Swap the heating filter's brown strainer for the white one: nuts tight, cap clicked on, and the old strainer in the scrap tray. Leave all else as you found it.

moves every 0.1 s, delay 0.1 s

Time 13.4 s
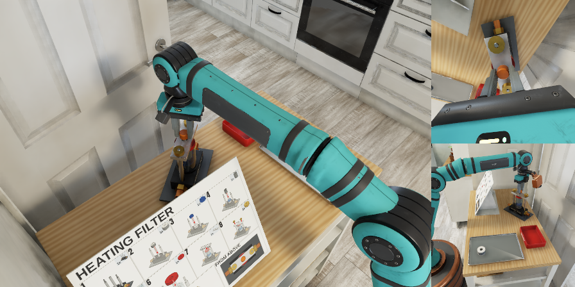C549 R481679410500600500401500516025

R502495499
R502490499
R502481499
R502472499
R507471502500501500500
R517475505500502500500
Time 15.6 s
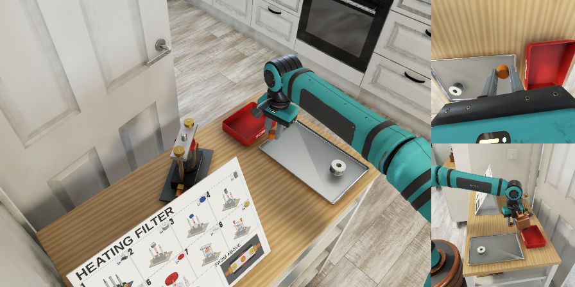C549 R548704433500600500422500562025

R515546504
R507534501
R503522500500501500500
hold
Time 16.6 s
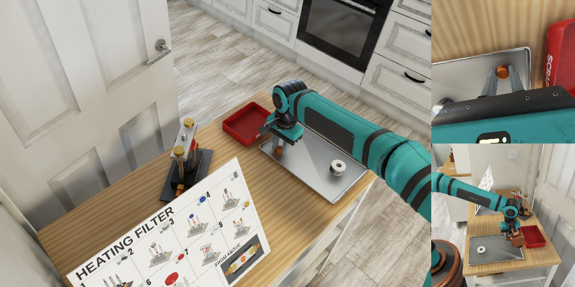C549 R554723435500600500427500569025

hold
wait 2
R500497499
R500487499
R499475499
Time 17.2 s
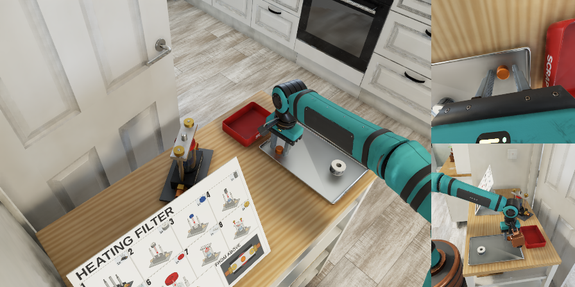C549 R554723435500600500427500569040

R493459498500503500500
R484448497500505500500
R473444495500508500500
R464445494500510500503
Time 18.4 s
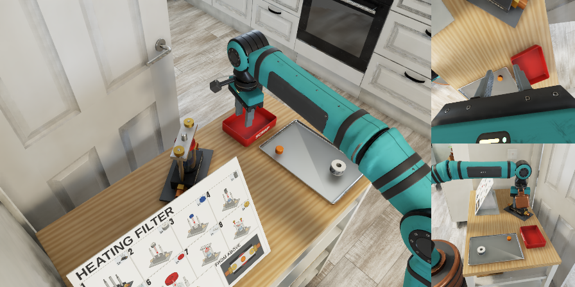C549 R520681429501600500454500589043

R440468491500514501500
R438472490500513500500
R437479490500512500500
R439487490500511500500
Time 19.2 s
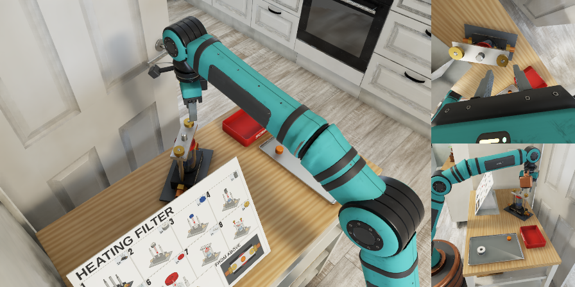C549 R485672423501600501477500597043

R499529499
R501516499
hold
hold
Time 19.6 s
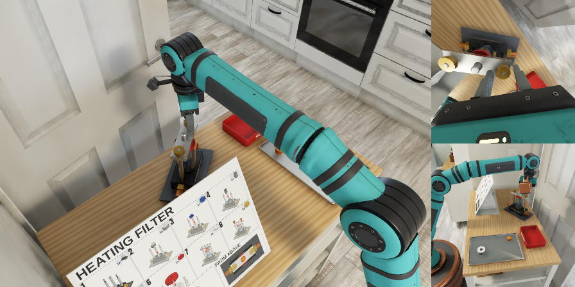C549 R483681423500600500477500597043

hold
hold
R502499500500501500460
R502499500500501500460
R502499500500500500465
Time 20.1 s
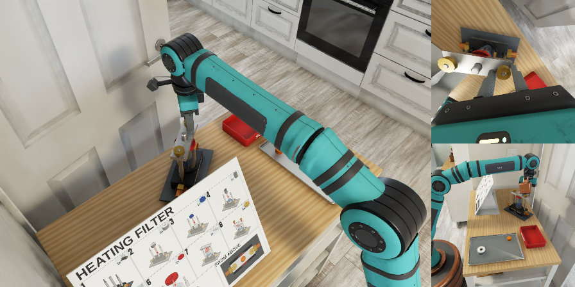C549 R483681423500600500478500598028

hold
R502499499499487500500
R501499499499466500500
R501499499499444500500
R501499499499431500500
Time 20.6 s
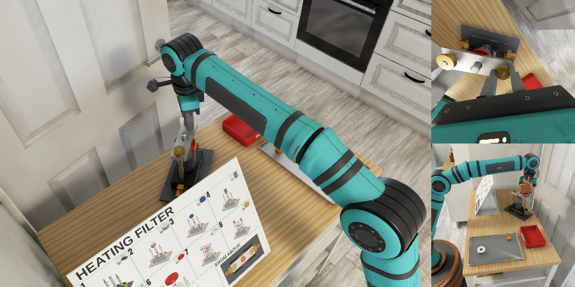C549 R483681423500600500467500594027

R501499499499427500500
R502499499500426500500
R502499499500426500500
R502499499500426500500
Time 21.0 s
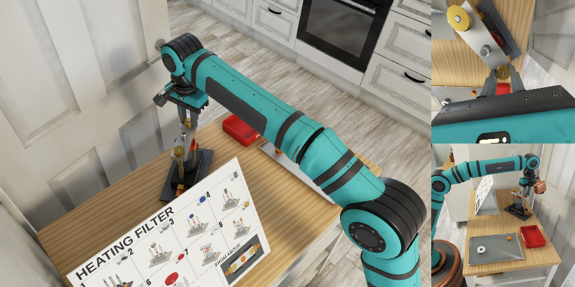C549 R483681423500600501410500543027

R502499499500426500500
R501499499500425500500
R501499499500425500500
R501499499500425500500
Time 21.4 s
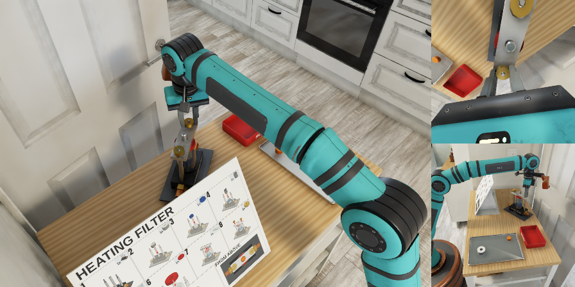C549 R483681423500600501407500462027

R501499499500426500500
R501499499500426500500
R501499499500426500500
R501499499500426500500
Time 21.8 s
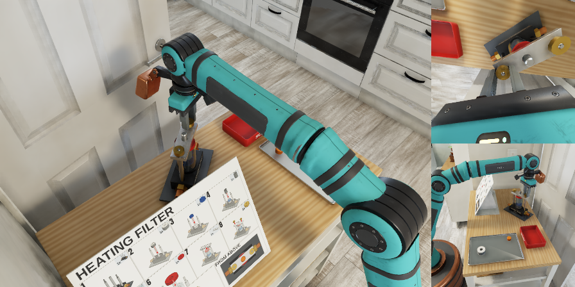C549 R483681423500600500466500406027

R501499499500425500500
R501499499500425500500
R501499499500425500500
R501499499500426500500
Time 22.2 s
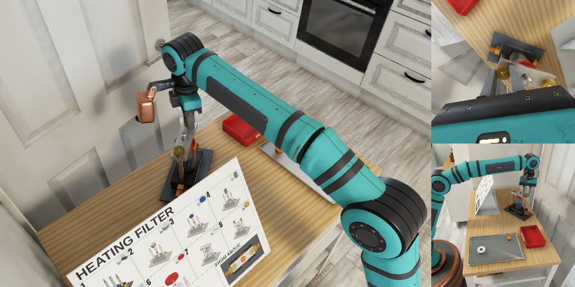C549 R483681423500600500547500412027

R501499499500426500500
R501499499500426500500
R501499499500425500500
R501499499500436500500
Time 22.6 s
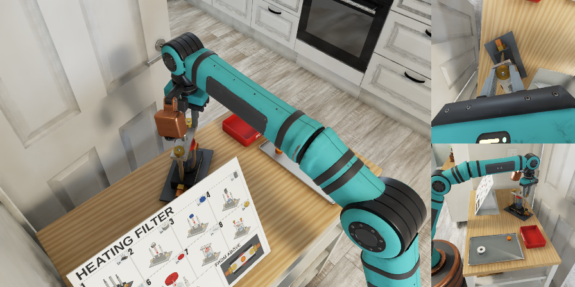C549 R483681423500600500597500475027

R501499499500458500500
R501499499500480500511
hold
hold
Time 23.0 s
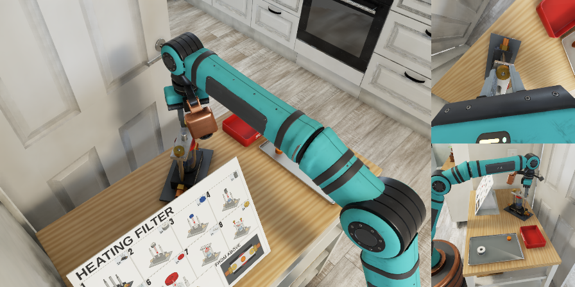C549 R483681423500600500595500531028

R502498499
R502498499500510500500
R502498500500532500500
R502498500500553500500
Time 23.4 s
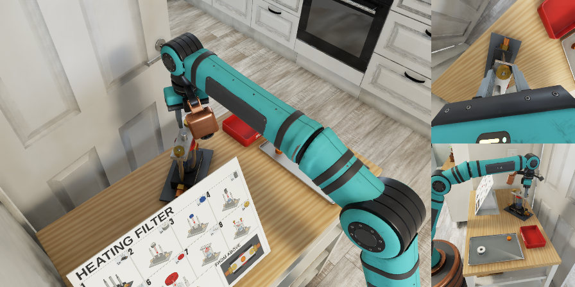C549 R483681423500600500595500531038

R501498500500567500500
R501498499500571500500
R501499499500572500500
R502499499500573500500
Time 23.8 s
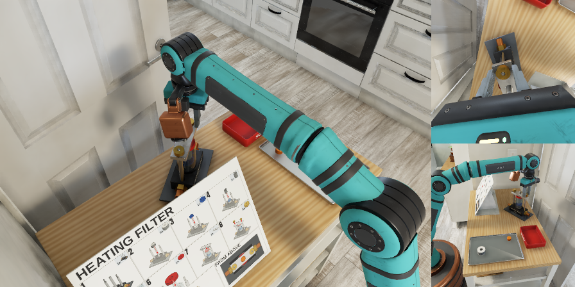C549 R483681423500600500595500468038

R502499500501573500500
R502498500501573500500
R501498500501573500500
R501498499501573501500
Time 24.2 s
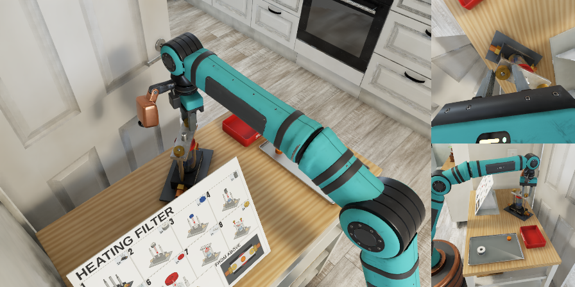C549 R483681423501600500541500409038

R501499499501573501500
R502498499501572501500
R502498499500572500500
R501498500500573500500
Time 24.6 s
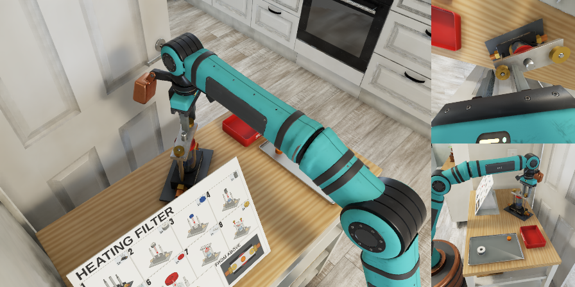C549 R483681423500600500462500408038

R501499500500573500500
R501499500500573500500
R502499499500573500500
R502498499500573500500
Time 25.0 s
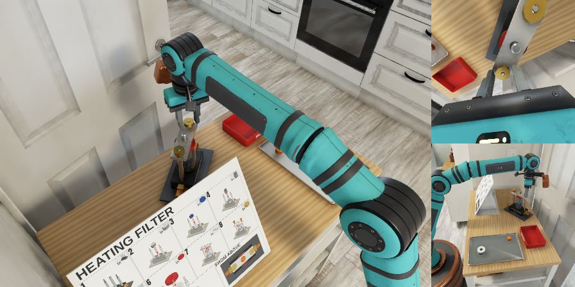C549 R483681423500600500406500465038

R501498499500573499500
R501498500500572499500
R501499500500572499500
R501499500500572499500
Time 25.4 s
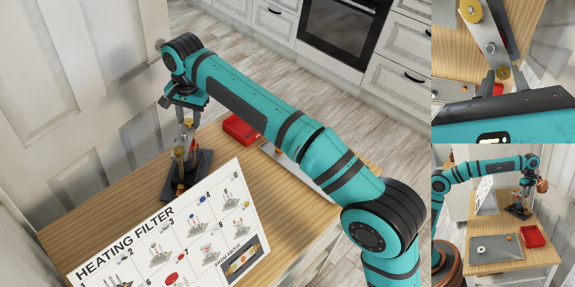C549 R483681423500600500410500544038

R502498499500573500500
R501498499500573500500
R501498499500573500500
R501499500500570499500
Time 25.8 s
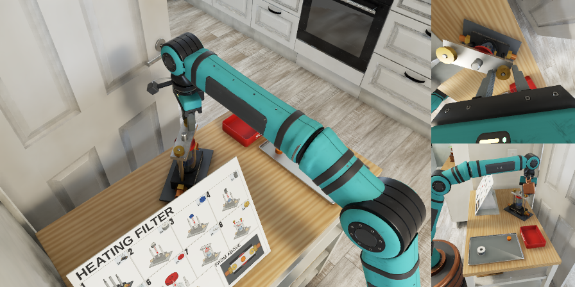C549 R483681423500600500470500595038

R501499500500556499500
R502499500500539500500
R502498499500521500500
R502498499
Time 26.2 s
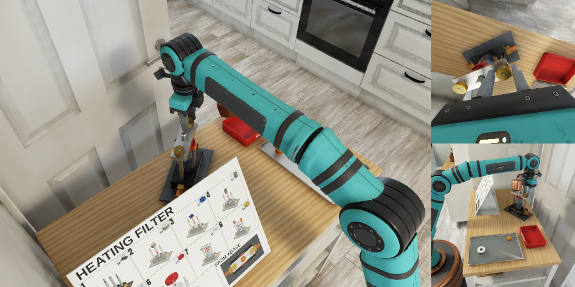C549 R483681423501600500537500593038

hold
hold
hold
hold
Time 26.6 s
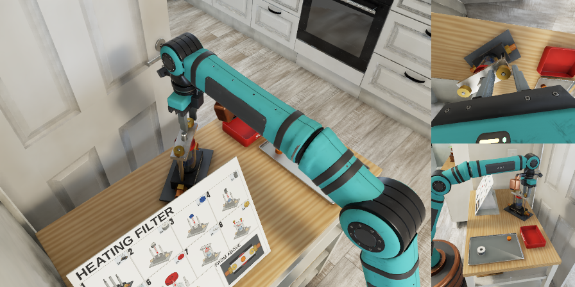C549 R483681423501600500544500590038

R501498500500500500462
hold
hold
hold
R501498499500488501500
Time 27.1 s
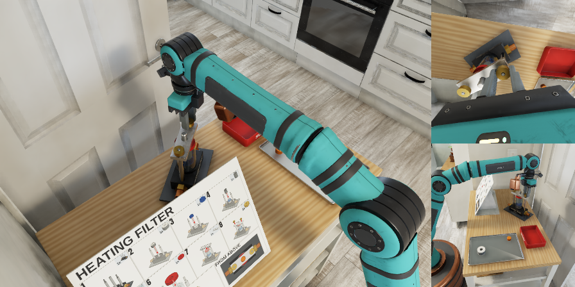C549 R483681423501600500544500590027

R501498499500467501500
R501498499500446500500
R501498499500434500500
R501498499500429500500
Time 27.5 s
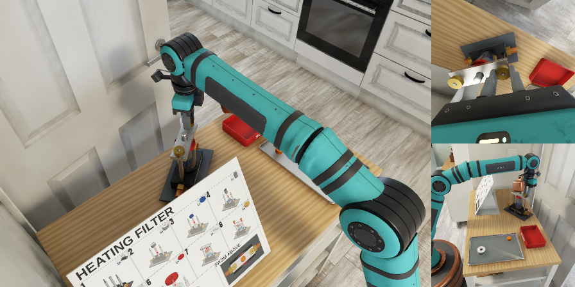C549 R483681423501600500509500600027

R501498499499428500500
R501498499499428500500
R501498499499428500500
R501498499499428500500
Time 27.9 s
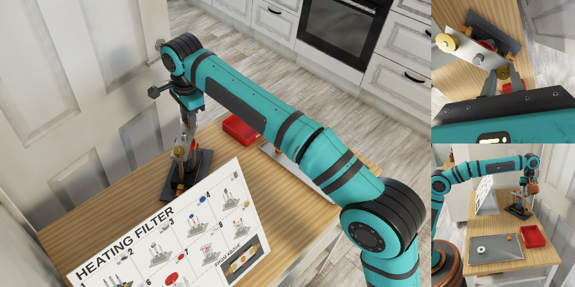C549 R483681423500600501435500576027

R501498499499428500500
R501498499499428500500
R501498499499428500500
R501498499499428500500
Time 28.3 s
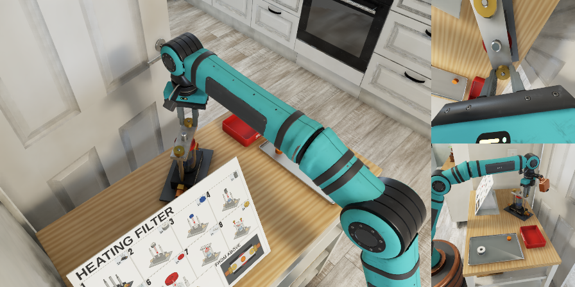C549 R483681423500600501400500506027

R501498499500428500500
R501498499500428500500
R501498499499428500500
R501498499499427500500
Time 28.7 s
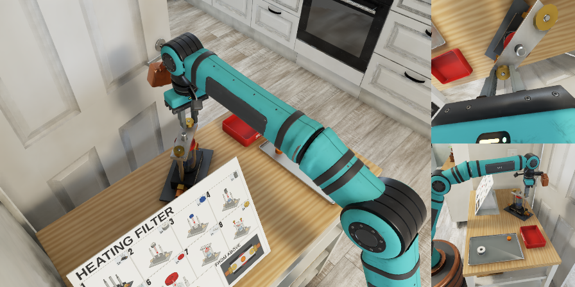C549 R483681423500600501427501432027

R501498499499427500500
R501498499499428500500
R501498499499428500500
R501498499499428500500
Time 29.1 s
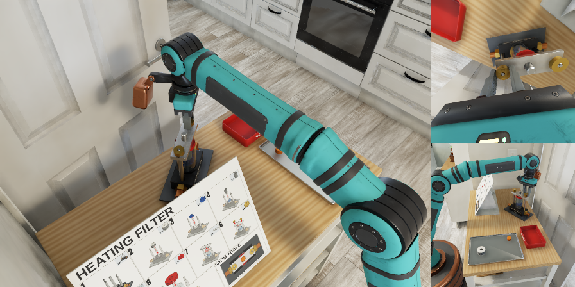C549 R483681423500600501499501400027

R501498499499428500500
R501498499499428500500
R501498499499428500500
R501498499499428500500
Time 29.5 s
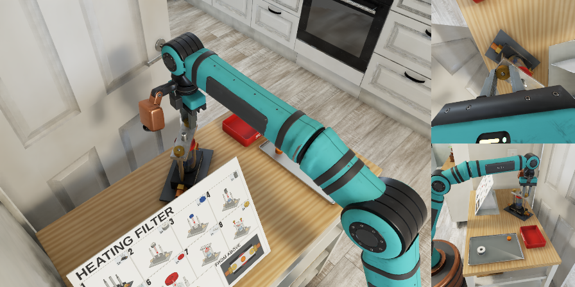C549 R483681423500600500571501430027

R501498499499428500500
R501498499500428500500
R501498499500434499500
R501498499500454499500
